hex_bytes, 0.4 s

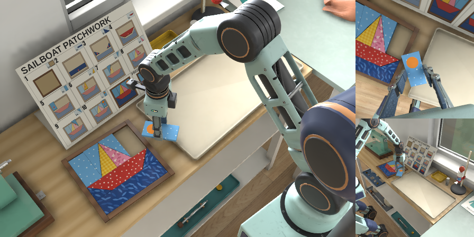R -63 1104 714, 1 100 0, 18 0 98, 52. Base. Camera 1177, -1 83 56, 100 1 0

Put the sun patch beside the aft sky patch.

B1D6FC8917FE7F9E61A49800800800
